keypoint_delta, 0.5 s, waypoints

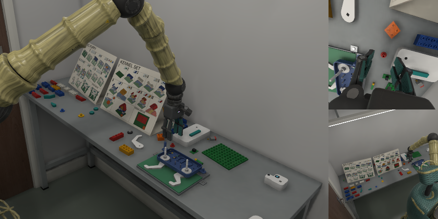R 63 712 1254, 0 100 0, 74 0 67, 57. Base. Camera 781, 1 43 90, 100 -3 0

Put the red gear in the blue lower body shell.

R514538487524501523475501477 B500500500
